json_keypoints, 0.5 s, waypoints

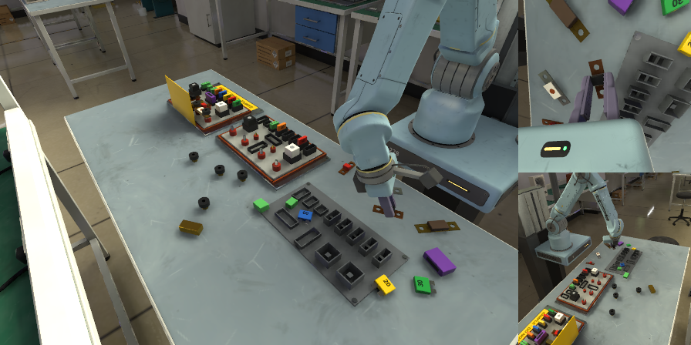R 441 111 61, -20 37 -91, 87 49 1, 17. Base. Camera 871 320 533, -41 -64 -65, -81 58 -6
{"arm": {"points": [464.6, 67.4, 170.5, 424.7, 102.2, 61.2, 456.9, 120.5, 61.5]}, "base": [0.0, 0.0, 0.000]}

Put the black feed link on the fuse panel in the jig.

{"arm": {"points": [505.5, -110.3, 195.2, 457.7, -92.6, 86.1, 468.3, -75.5, 86.1]}, "base": [0.0, 0.2, 0.000]}
